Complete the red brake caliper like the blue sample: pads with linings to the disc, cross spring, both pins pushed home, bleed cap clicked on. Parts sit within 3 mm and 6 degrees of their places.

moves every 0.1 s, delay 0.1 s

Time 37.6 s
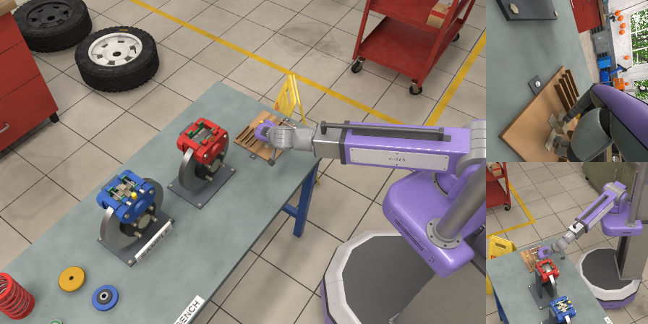C552 R520792501531585543419500559008t515528621i515565622m506536586r492532578l482532570e552740458

Rt501504499i501495499m500499499r500499498l500500499
Rt500501500i500501500m500499500r499500500l500500501
Rt500502500i500499500
Rt500503501i500501500m500501501r500500501
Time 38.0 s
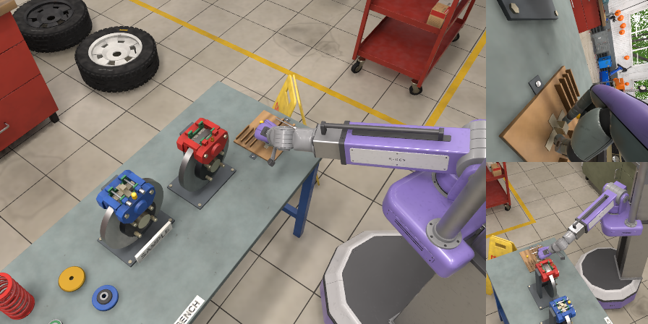C552 R520792501532585543419500559006t515529621i516565622m506536586r491531578l482532570e552741458

Ri500498500
Rt499504500i500498500
Rt499505500i500499500r500500499
Rt500505500i501497500
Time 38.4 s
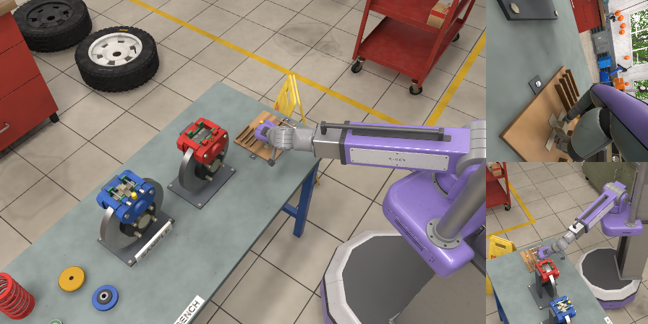C552 R520792501532585543419500559002t515533622i516563622m506537587r491531579l482532571e552741458

Rt500504500i501495499
Rt500499500i500499500
Rt501506497i501494498m500499499r500500498l501500499
Rt502515494i502487497m500498496r500499496l501500497
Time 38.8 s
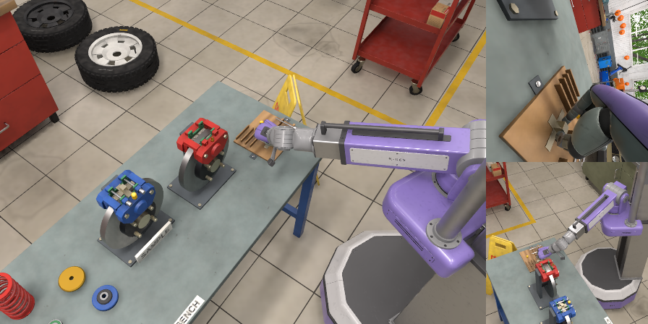C552 R520792501532585543419500559000t515535622i516562622m506537587r491531578l482532571e552741458

Rt503520491i503481494r500499496l502499496
Rm500498496r500499496l502499496
Ri503481494m500498496r500499496l502500496
Rm500498496r500499496l501499496
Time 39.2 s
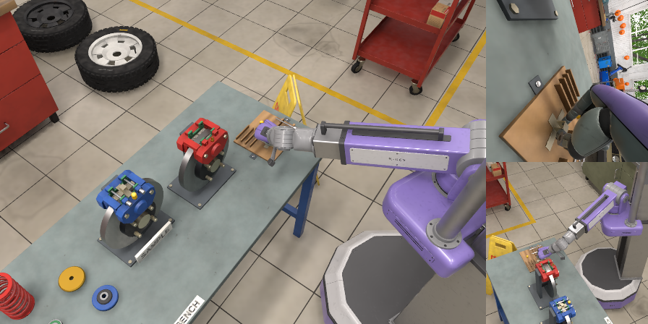C552 R520792501531585543419500559000t515537621i516560622m506534582r492530574l483531566e552741458

Rm500499496r500499496l501499496
Rt502518493m500499496r500499496l501499496
Rm500499496r500499496
Rm500499496r500499496
Rt502519492m501499496r500499496l500501499
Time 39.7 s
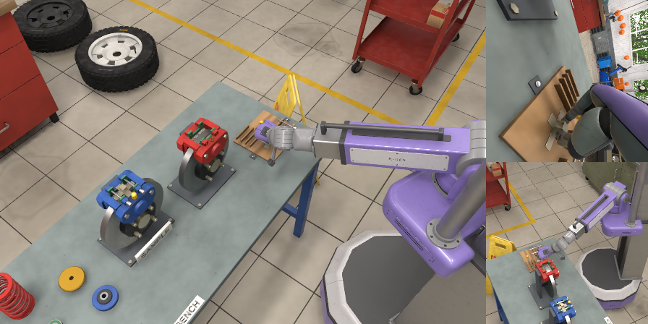C552 R520792501531585543419500559000t516537622i518560622m506532576r492529569l484530560e552741458

R500500500
Rm500500497r500500496l500501499
hold
hold
Rm500501499l501500503
hold
hold
Rl501500503
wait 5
R501488500
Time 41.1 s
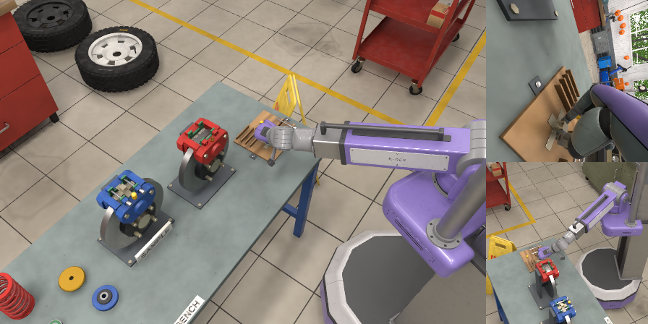C552 R520792501531585543419500559000t515537622i518560622m507533570r492528566l483530559e552741458

R499475499500499500500
R495462496500494500500
R491454491500488500500
R486451487500482500500
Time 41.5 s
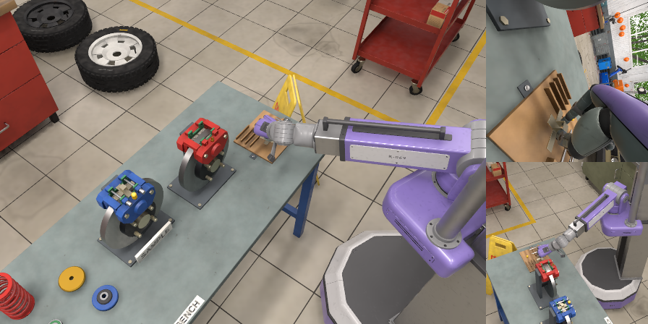C552 R519783500530585544417500556000t515537622i518560622m507533570r492528566l483530559e552733458

R483451484500478500500
R481452483500477500500
R481453483500477500500
R480453483500477501500
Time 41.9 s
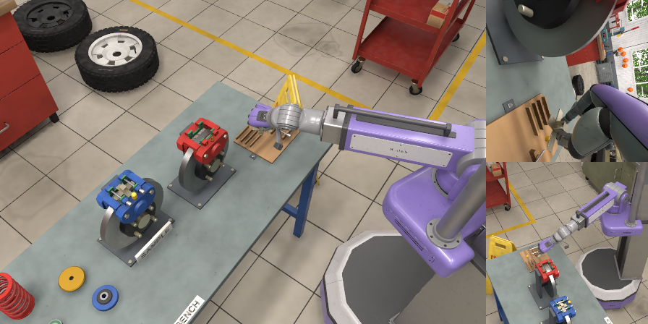C552 R512763494517585550405501531000t515537622i518560622m507533570r492528566l483530559e555717456

R480452483500476501500
R481453484500476501500
R480454483500476501500
R478456482499475500500
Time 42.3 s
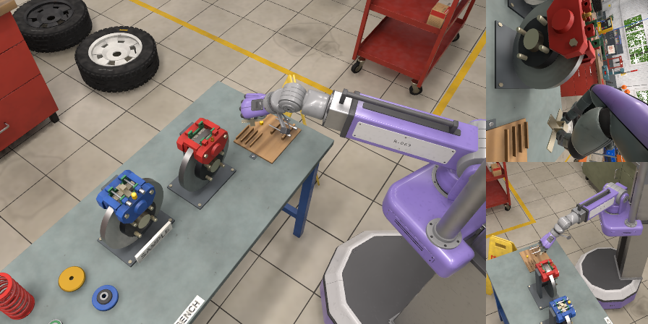C552 R503744487499585553400500498000t515537622i518560622m507533570r492528566l483530559e555702456

R475458480499474500500
R471464478499473501500
R467470475499473501500
R464481472499473500500
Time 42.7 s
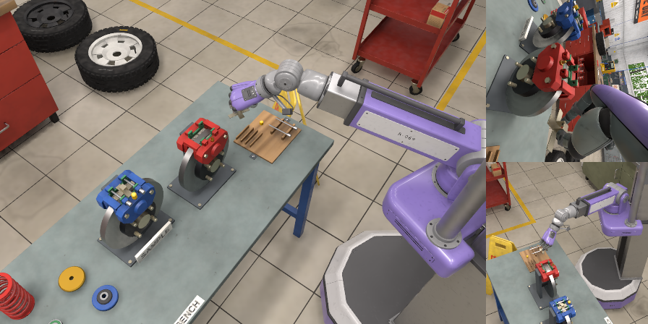C552 R492727478480585549407500462000t515537622i518560622m507533570r492528566l483530559e549688459

R461490470499474500500
R461499471499476500500
R463503472499478501500
R472504479499483501500
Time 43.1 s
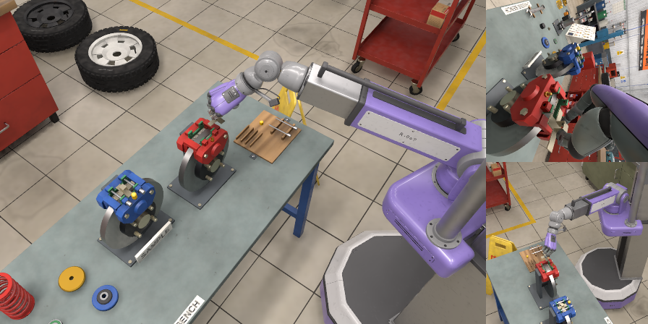C552 R475722466464585539427501432000t515537622i518560622m507533570r492528566l483530559e535683460

R481503485499488500500
R491502492
hold
R501499500500500501500
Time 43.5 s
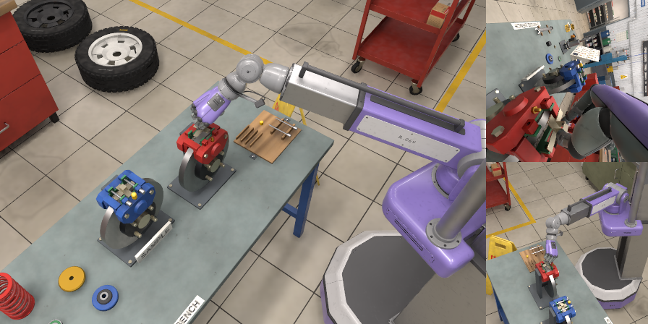C552 R466723459458585531440500420000t515537622i518560622m507533570r492528566l483530559e525684460

hold
hold
hold
R501501501498503501500
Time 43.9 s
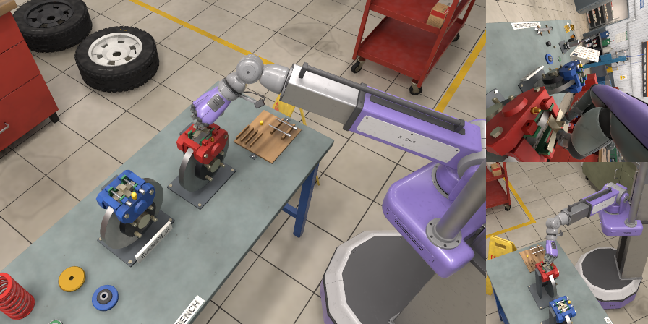C552 R466723459457585531441500420000t515537622i518560622m507533570r492528566l483530559e525684460

R501502501496505502500
R502503501496507503500
R502503501497507503500
R502504500498505502500
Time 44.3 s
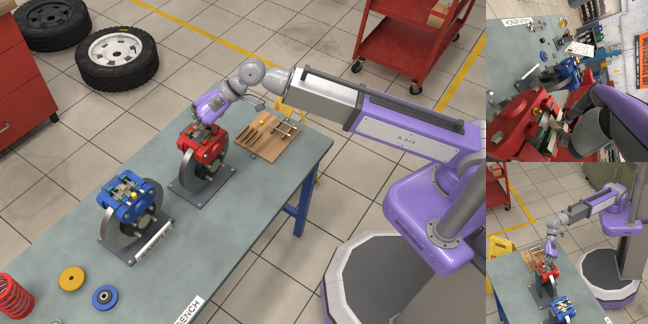C552 R466725459457585531435495425000t515537622i518560622m507533570r492528566l483530559e527686460

R501505500
R501505500
R501505500500500501500
R501505500
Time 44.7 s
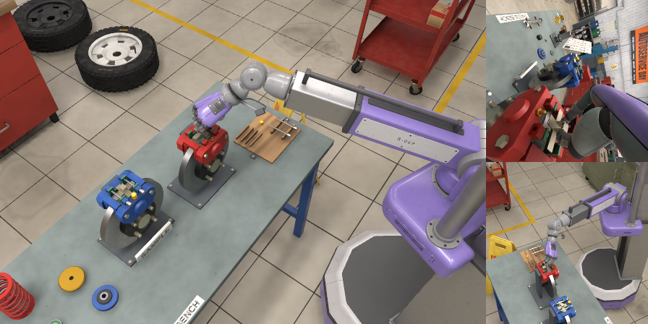C552 R466727459457585531432493427000t515537622i518560622m507533570r492528566l483530559e528689459

R501505500
R501504500
R501504500
hold
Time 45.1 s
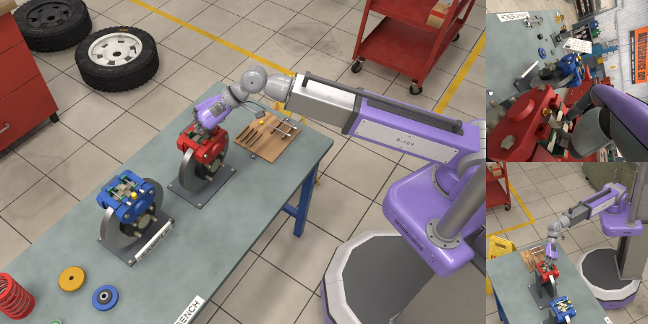C552 R466730459457585531433492427000t515537622i518560622m507533570r492528566l483530559e528691459

hold
Rt503518492i502482494l500500502
Rt502509497i501491498r500500499l500500501
Rt500499500i499500500r500500501l501500500
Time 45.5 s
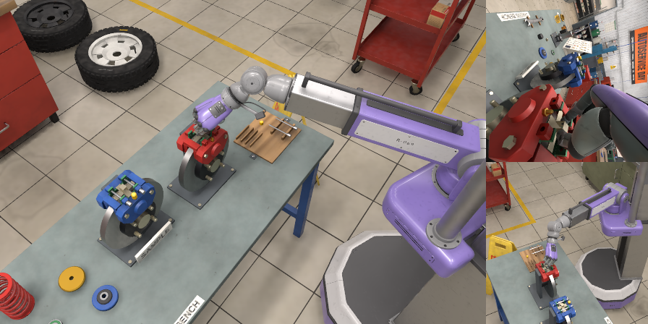C552 R466730459457585531432492427000t515537621i519560622m507533570r492528566l483530559e528691459

Ri499500500r500500501l501500500
Ri499501500r500500499
Rt500500499i500501500r500500499
Rt500499499i500502500
Rt500494500i499505501m500500502r500500501l500500501
Rt501491501i499508501m500501508r499502505l500501504
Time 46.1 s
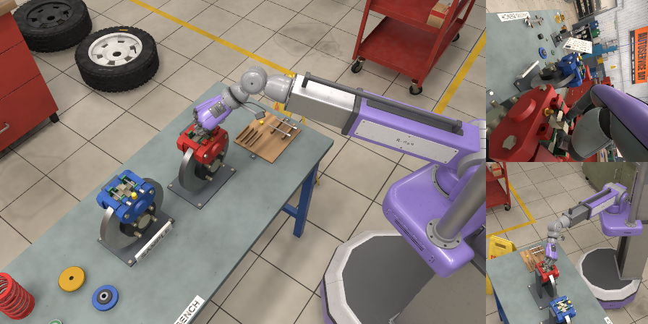C552 R466730459457585531433492427000t514535621i518563622m507533570r493528566l483530559e528692459

Rt501489501i498509501m500502509r499501505
Rm500502509r499500505l500502508
Rm499502508r499500505
Rm499502506r500501503l500501506
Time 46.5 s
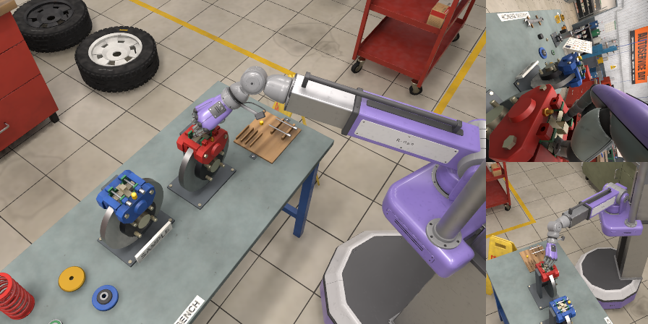C552 R466730459457585531433492427014t515524622i516572623m507534580r492529572l482531564e528692459

Rm500502504r500501502
Rm500501502r500501502
Rr500501502l500501502
hold
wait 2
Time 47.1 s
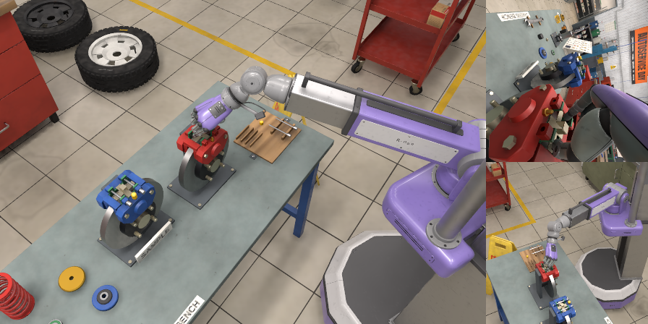C552 R466730459457585531433492427017t515522622i516573623m506536586r492531578l482532570e528692459

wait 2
R502491500
R502478501
R513477508
R529489518500499499500
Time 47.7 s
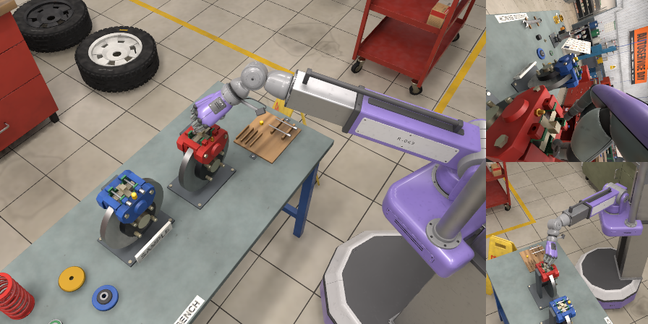C552 R466725459457585531433492427017t515522622i516573623m506536586r492531578l482532570e528688459

R540504525500498499500
R544516528501498499500
R544525529501498498500
R543528528
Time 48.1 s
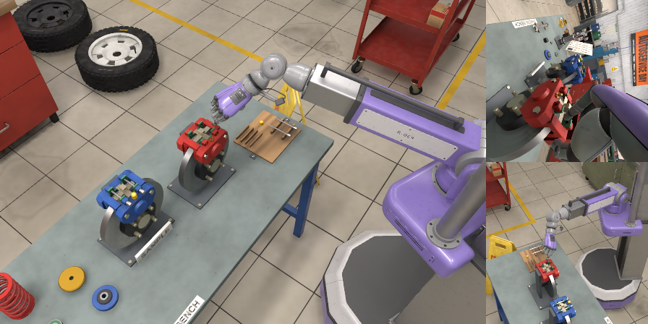C552 R482728470457585531434494425017t515522622i516573623m506536586r492531578l482532570e541689467

R541530527500499498500
R541531526501498498500
R542532527
R541532526501499498500
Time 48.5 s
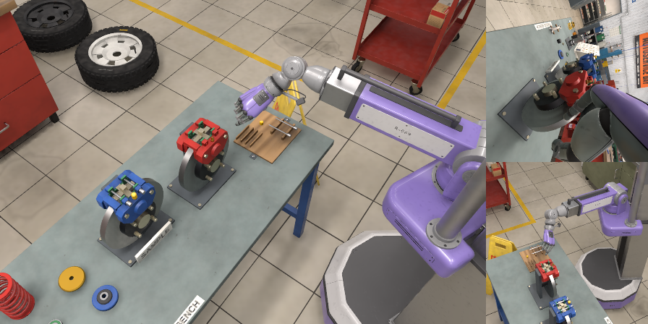C552 R499741481458585530436495423017t515522622i516573623m506536586r492531578l482532570e556699476

R540532526501498498500
R541533526501498498500
R541532526501499498500
R540532525501499498500
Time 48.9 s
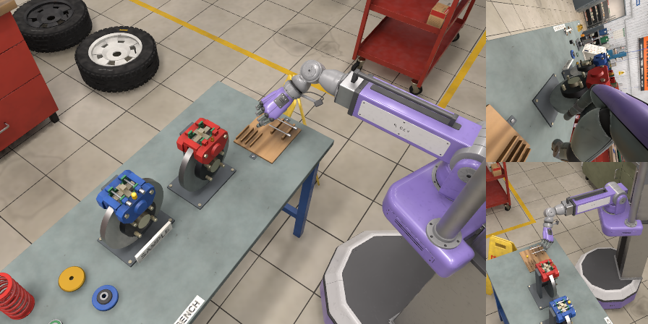C552 R516755492458586530438497422017t515522622i516573623m506536586r492531578l482532570e570710485

R540533526501498498500
R540533526
R537535524500499498500
R533537520501499498500
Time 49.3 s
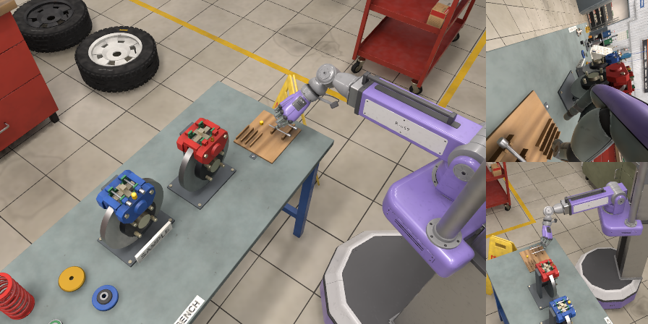C552 R532769503458586530440498420017t515522622i516573623m506536586r492531578l482532570e583721493

R523535514501499498500
R511528506
R503518502
R501507500
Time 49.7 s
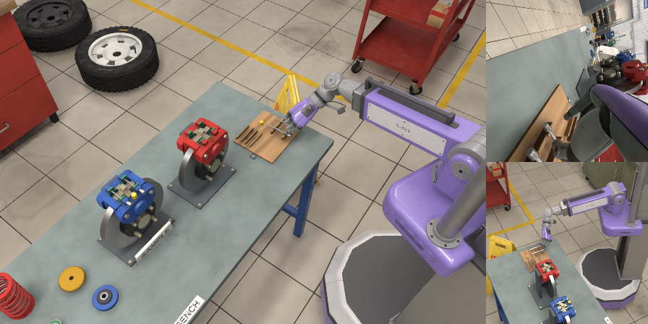C552 R540783507459586530441500419017t515522622i516573623m506536586r492531578l482532570e590732498

hold
hold
hold
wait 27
R501507500t500503500i500493500
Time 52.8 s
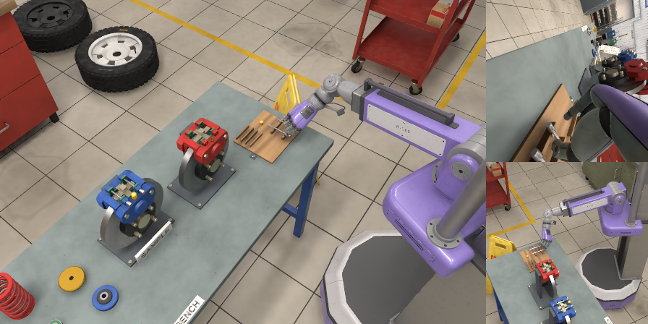C552 R540784507460587530441500420017t515522622i516573623m506536586r492531578l482532570e590733498

R501515500t500506500
R501517500
R501514500t500502499i500496499
R501508500t501507498i501491499m500499498r500500497l501500499
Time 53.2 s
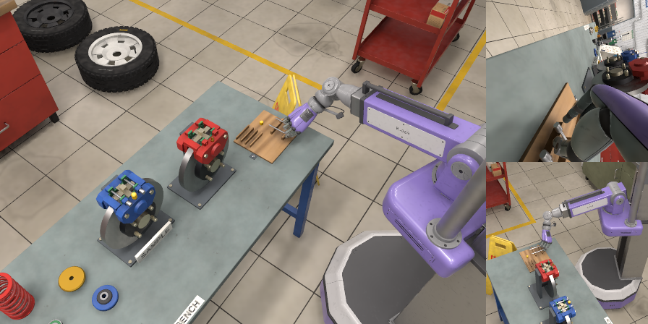C552 R540789507460587530441500420009t515527622i516566623m506536586r492531578l482532570e590737498

Rt500501500i500501500m500500501r500500499l501500500
Rm500500501l500500501
Ri499505501l500500501
hold
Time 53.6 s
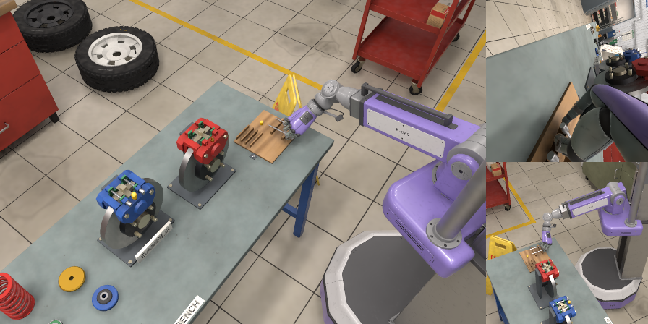C552 R540791507460587530441500420006t515530622i516565623m506536587r492531578l482532570e590739498

Rt500503500i500496499
Rt500506500i501495499
Ri501497500
Rt500505500i500502500
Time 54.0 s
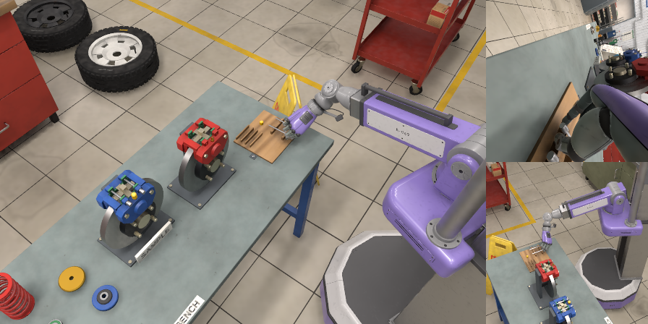C552 R540791507460587530441500420001t515533622i516562622m506536587r492531578l482532570e590739498

Rt499504500
Rt500504500i500498500
Rt500504500i500496499
Rt500504500i500495499
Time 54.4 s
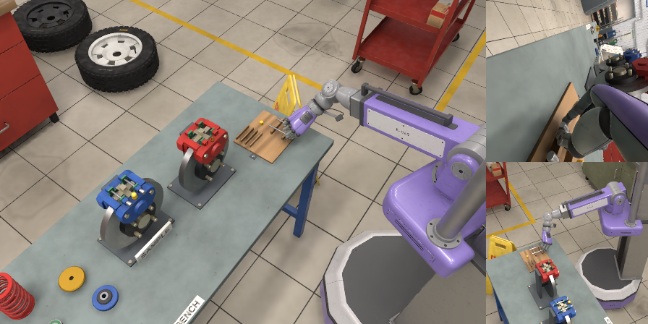C552 R540791507460587530441500420000t515537622i516563622m506536587r492531578l482532570e590739498

Rt500502499i500498500
Rt501509496i501493498m500499498r500499498l501500499
Rt502514493i502486496m500498496r500499496l501499496
Rt502516493i503484496m500498496l502499496
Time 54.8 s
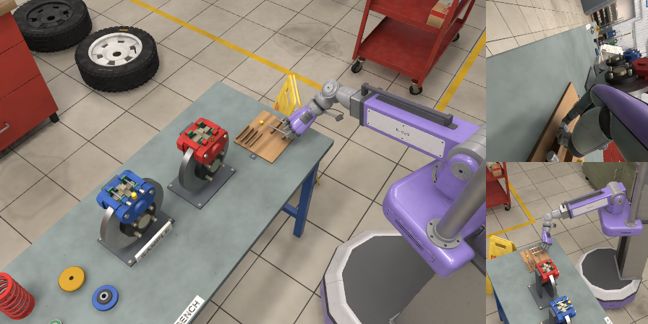C552 R540791507460587530441500420000t515539622i516561622m506536586r492531577l482532569e590739498

Rm500498496r500499496l502499496
Rm501498496r500499496l502500496
Ri501486496m501498496r500499496l501499496
Rm500499496r500499496l501499496
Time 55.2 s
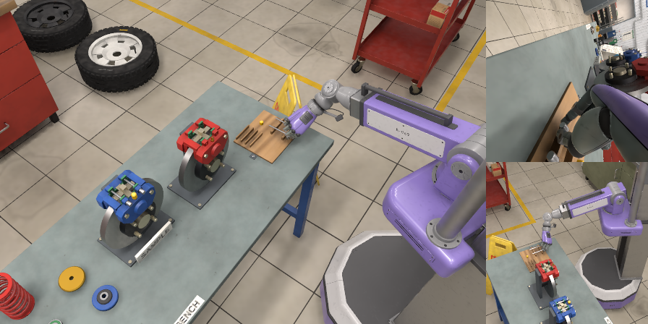C552 R540791507460587530441500420000t516539621i517559622m507534582r492530572l484531564e590739498

Rm500499496r500499496l500499496
Ri502487496m500499496r500499496l501500502
Rl501500503
hold
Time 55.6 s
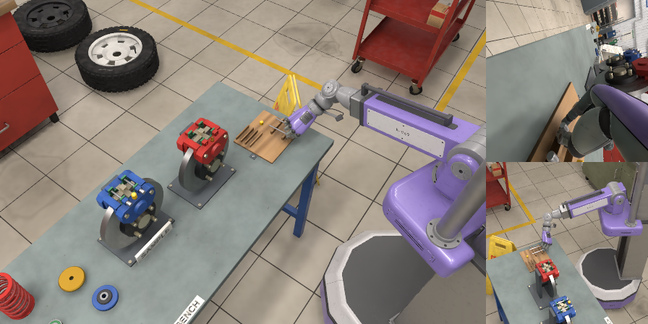C552 R540791507460587530441500420000t515539621i516560622m507533578r492528569l484530561e590739498

hold
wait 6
R500486499
R499472497
R493462488
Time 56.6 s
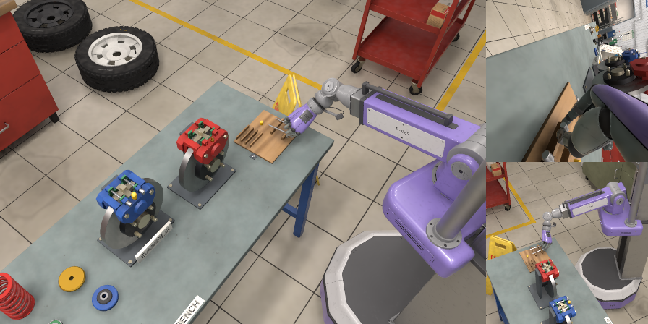C552 R540789507460587530441500420000t515539621i516560622m507533578r492528569l484530561e590737498

R486459478
R477459472
R472462471
R469463469
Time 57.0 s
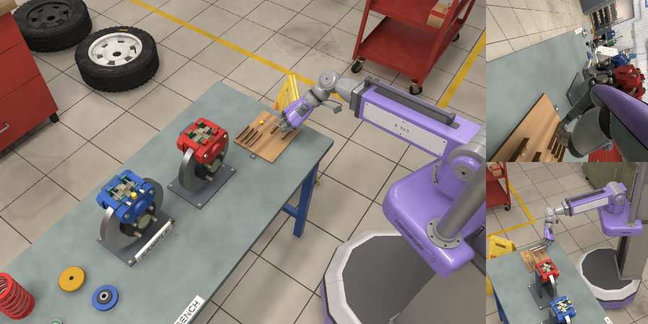C552 R532771498461587530440501420000t515539621i516560622m507533578r492528569l484530561e586724491

R470464467
R472463465
R474463464
R477462462
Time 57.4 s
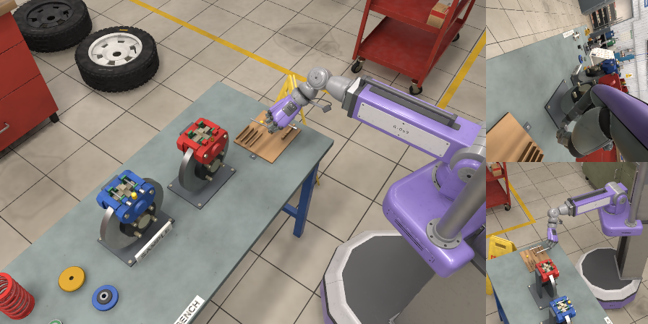C552 R520756484461587530440501420000t515539621i516560622m507533578r492528569l484530561e575712480

R479462460
R482463459
R484465458
R484466458
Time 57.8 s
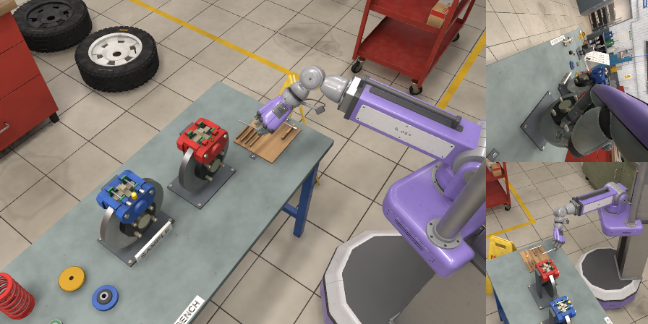C552 R511741467461587530440501420000t515539621i516560622m507533578r492528569l484530561e568700467

R482469458
R478473458
R475479457
R473492457
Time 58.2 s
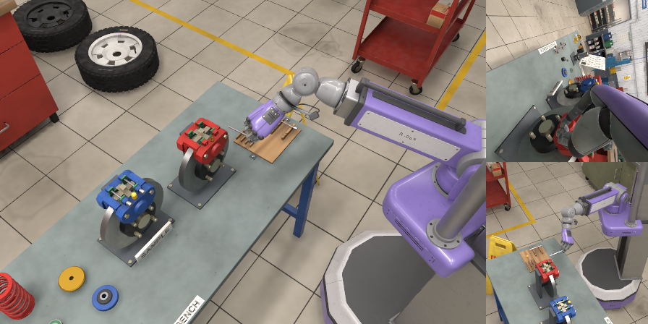C552 R504730452461587530440501420000t515539621i516560622m507533578r492528569l484530561e561690453

R475505460
R481511469
R487510479
R494506490
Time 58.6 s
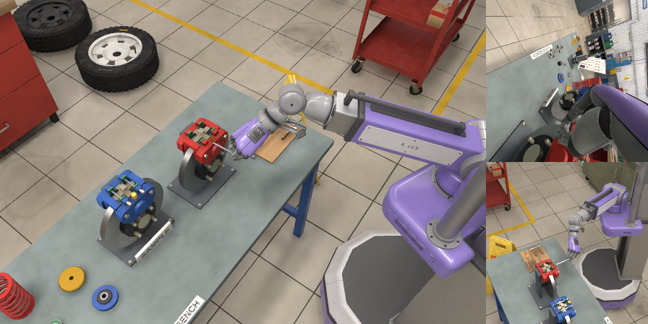C552 R493730434460587530440501420000t515539621i516560622m507533578r492528569l484530561e552689440

hold
hold
hold
hold
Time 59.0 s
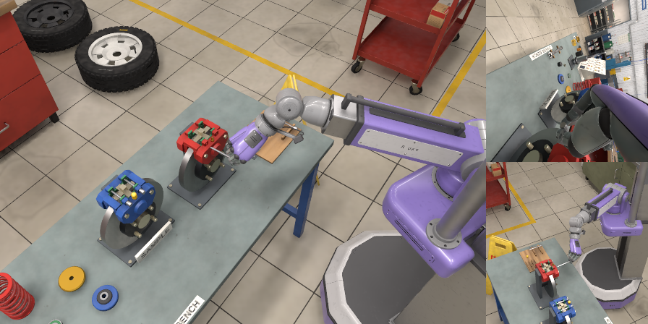C552 R492731432460587530441500420000t515539621i516560622m507533578r492528569l484530561e550691438

hold
R499500502501500502500
R498501503502501503500
R497501503503501503500
R497500503502501503500
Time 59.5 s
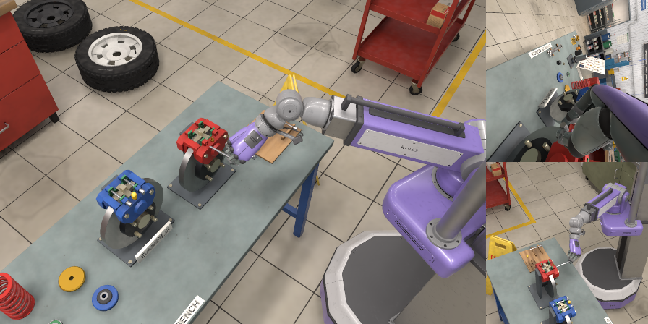C552 R491732433458585532440500420000t515539621i516560622m507533578r492528569l484530561e551692438

R496499504
R496499504
R496499504
R496499504
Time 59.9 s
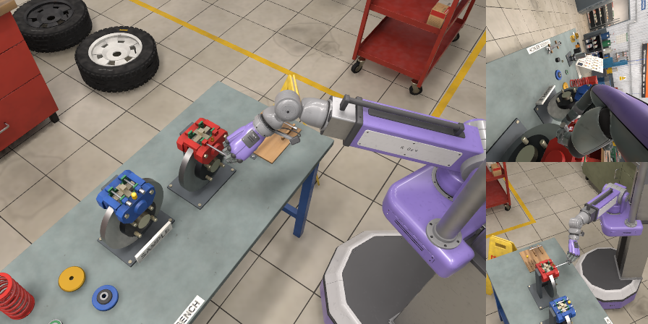C552 R489732435457584533439500420000t515539621i516560622m507533578r492528569l484530561e550692439

R496499504
R497499504
R497499504
R496499504
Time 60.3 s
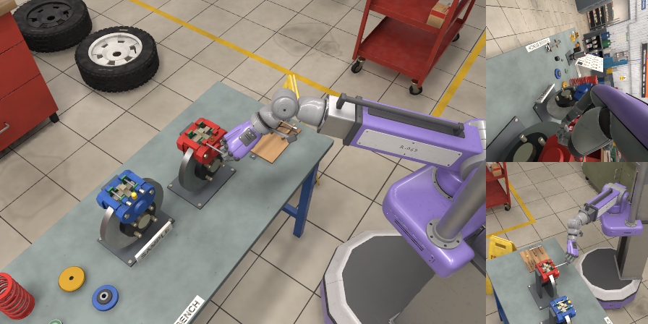C552 R487732436457584533439500420000t515539621i516560622m507533578r492528569l484530561e548692440

R496499504
R496499504
R497499503
R497499503
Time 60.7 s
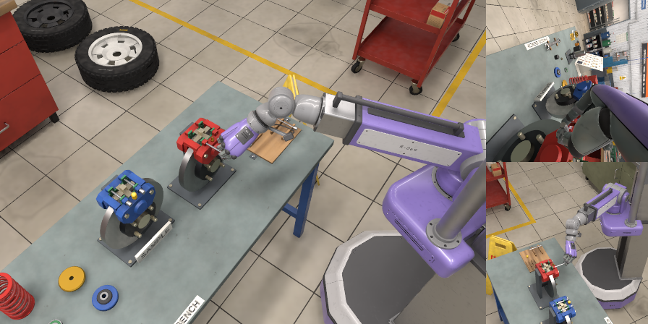C552 R485732438457584533439500420000t515539621i516560622m507533578r492528569l484530561e546692441

R496499504
R496499504
R496499504
R497499504
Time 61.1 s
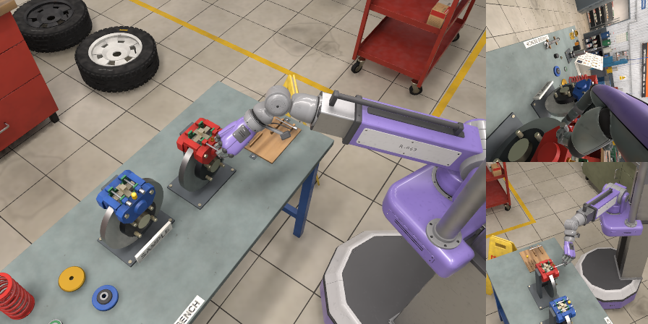C552 R483732439457584533439500420000t515539621i516560622m507533578r492528569l484530561e544692442

R496499504
R496499504
R496499504
R497499504
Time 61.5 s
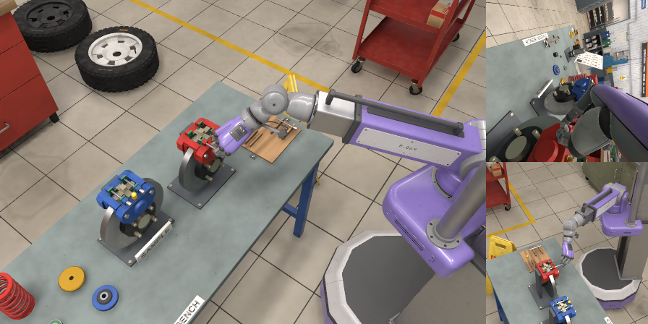C552 R481732441457584533439500420000t515539621i516560622m507533578r492528569l484530561e542692444

R497498504
R496498504
R496499504
R496499503
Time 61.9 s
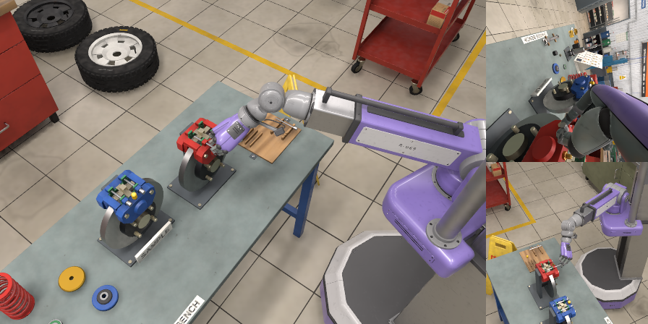C552 R479732442457584533439500420000t515539621i516560622m507533578r492528569l484530561e540692445

R497499503
R497499504
R496499504
R496499504
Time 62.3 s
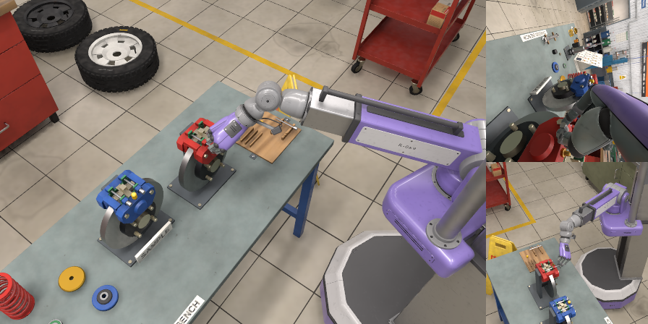C552 R477732444457584533439500420000t515539621i516560622m507533578r492528569l484530561e538692446

R496499503
R497499504
R498498503
hold
